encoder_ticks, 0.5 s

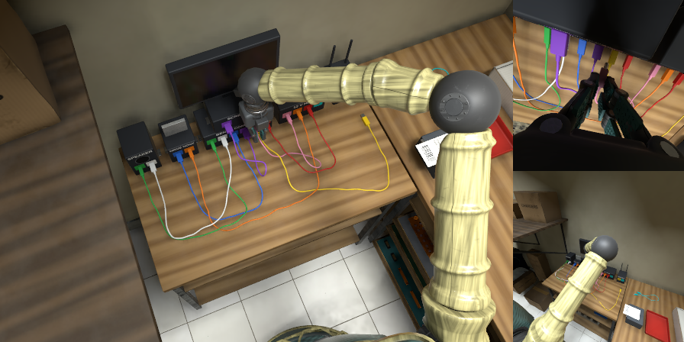R joints 131 17 36 95 -45 -58 44, 781 -78 142, -1 0 -100, 1 -100 0, 11. Torso joints 534. Camera 206 136 1320, 36 -13 -92, -36 -93 -1
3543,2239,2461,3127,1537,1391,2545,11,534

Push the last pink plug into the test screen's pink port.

3536,2236,2460,3115,1536,1393,2537,0,534
